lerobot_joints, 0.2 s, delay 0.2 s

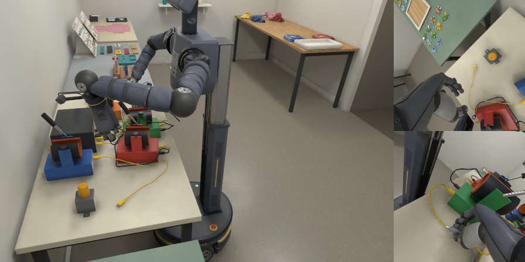R joints 35 73 -84 113 -74 41 96, 265 -241 833, -7 6 -100, -16 99 7, 6, tips 13 35 124, 23 55 126, 7 57 125, -10 41 58, -22 41 52. L joints 89 70 -80 96 -80 112 -64, 441 372 1133, -24 -63 -74, 14 -78 61, 29, tips 15 -25 124, 23 -68 126, 6 -69 125, -10 -40 66, -22 -39 59. Torso joints 799. Base. Camera 395 1354 1711, -24 -82 -52, -96 26 4
{"right_j1.pos": 35.5, "right_j2.pos": 72.9, "right_j3.pos": -84.0, "right_j4.pos": 112.5, "right_j5.pos": -74.2, "right_j6.pos": 40.7, "right_j7.pos": 95.6, "right_grip.pos": 7, "right_thumb_x.pos": 13.4, "right_thumb_y.pos": 34.9, "right_thumb_z.pos": 124.2, "right_index_x.pos": 23.4, "right_index_y.pos": 55.4, "right_index_z.pos": 125.8, "right_middle_x.pos": 6.6, "right_middle_y.pos": 57.0, "right_middle_z.pos": 125.0, "right_ring_x.pos": -9.8, "right_ring_y.pos": 40.8, "right_ring_z.pos": 57.7, "right_little_x.pos": -21.7, "right_little_y.pos": 41.1, "right_little_z.pos": 52.1, "left_j1.pos": 88.8, "left_j2.pos": 70.0, "left_j3.pos": -80.3, "left_j4.pos": 95.7, "left_j5.pos": -80.5, "left_j6.pos": 111.7, "left_j7.pos": -64.2, "left_grip.pos": 30, "left_thumb_x.pos": 14.6, "left_thumb_y.pos": -24.9, "left_thumb_z.pos": 124.3, "left_index_x.pos": 23.3, "left_index_y.pos": -68.4, "left_index_z.pos": 125.6, "left_middle_x.pos": 6.1, "left_middle_y.pos": -68.6, "left_middle_z.pos": 125.2, "left_ring_x.pos": -9.8, "left_ring_y.pos": -40.3, "left_ring_z.pos": 65.8, "left_little_x.pos": -21.6, "left_little_y.pos": -39.2, "left_little_z.pos": 59.2, "t1.pos": 798.5, "forward.pos": 0.0, "left.pos": 0.0, "turn_left.pos": 0.0}

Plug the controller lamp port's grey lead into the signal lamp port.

{"right_j1.pos": 46.1, "right_j2.pos": 70.3, "right_j3.pos": -79.1, "right_j4.pos": 112.1, "right_j5.pos": -71.7, "right_j6.pos": 63.5, "right_j7.pos": 92.0, "right_grip.pos": 0, "right_thumb_x.pos": 16.7, "right_thumb_y.pos": 55.9, "right_thumb_z.pos": 116.6, "right_index_x.pos": 21.6, "right_index_y.pos": 44.7, "right_index_z.pos": 120.8, "right_middle_x.pos": 5.2, "right_middle_y.pos": 47.9, "right_middle_z.pos": 121.1, "right_ring_x.pos": -9.9, "right_ring_y.pos": 41.1, "right_ring_z.pos": 57.3, "right_little_x.pos": -21.4, "right_little_y.pos": 41.2, "right_little_z.pos": 51.7, "left_j1.pos": 88.7, "left_j2.pos": 69.8, "left_j3.pos": -80.4, "left_j4.pos": 95.5, "left_j5.pos": -80.6, "left_j6.pos": 111.6, "left_j7.pos": -64.3, "left_grip.pos": 30, "left_thumb_x.pos": 14.0, "left_thumb_y.pos": -24.3, "left_thumb_z.pos": 124.3, "left_index_x.pos": 23.3, "left_index_y.pos": -69.3, "left_index_z.pos": 125.6, "left_middle_x.pos": 6.1, "left_middle_y.pos": -68.6, "left_middle_z.pos": 125.2, "left_ring_x.pos": -9.8, "left_ring_y.pos": -40.4, "left_ring_z.pos": 66.0, "left_little_x.pos": -21.0, "left_little_y.pos": -39.0, "left_little_z.pos": 58.4, "t1.pos": 798.6, "forward.pos": 0.0, "left.pos": 0.0, "turn_left.pos": 0.0}
